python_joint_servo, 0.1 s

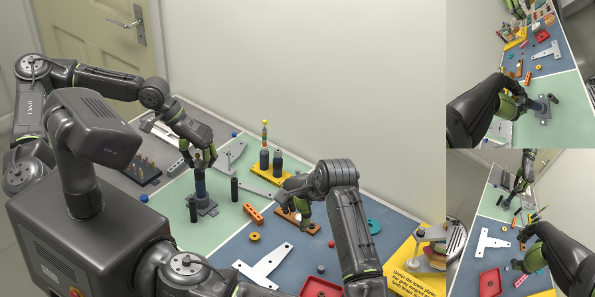R joints 79 74 -55 121 109 -76 -14, 377 -233 1003, 0 0 -100, 46 89 0, 46, tips 15 17 124, 24 77 125, 7 77 126, -10 40 66, -21 39 60. L joints 115 50 -111 115 109 -45 -10, 426 99 948, 1 0 -100, -37 93 0, 14, tips 15 -32 124, 25 -59 125, 6 -62 125, -10 -42 56, -22 -42 51. Torso joints 336. Base. Camera -405 -712 1926, 59 51 -62, 63 -77 -3
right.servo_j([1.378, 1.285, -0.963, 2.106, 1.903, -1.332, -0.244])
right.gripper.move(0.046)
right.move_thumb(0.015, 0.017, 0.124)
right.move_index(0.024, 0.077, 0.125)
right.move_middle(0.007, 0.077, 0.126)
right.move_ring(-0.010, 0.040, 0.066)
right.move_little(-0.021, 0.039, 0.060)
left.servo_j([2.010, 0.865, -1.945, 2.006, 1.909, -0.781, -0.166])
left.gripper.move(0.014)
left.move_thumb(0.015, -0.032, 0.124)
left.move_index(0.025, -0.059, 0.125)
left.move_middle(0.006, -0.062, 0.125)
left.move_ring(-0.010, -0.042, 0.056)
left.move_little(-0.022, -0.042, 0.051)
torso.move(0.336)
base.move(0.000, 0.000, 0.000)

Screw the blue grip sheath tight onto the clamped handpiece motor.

right.move_middle(0.007, 0.077, 0.125)
left.servo_j([1.870, 0.832, -1.796, 1.847, 2.156, -0.980, -0.689])
left.gripper.move(0.000)
left.move_thumb(0.015, -0.044, 0.120)
left.move_index(0.023, -0.051, 0.123)
left.move_middle(0.006, -0.054, 0.122)
left.move_little(-0.021, -0.042, 0.051)
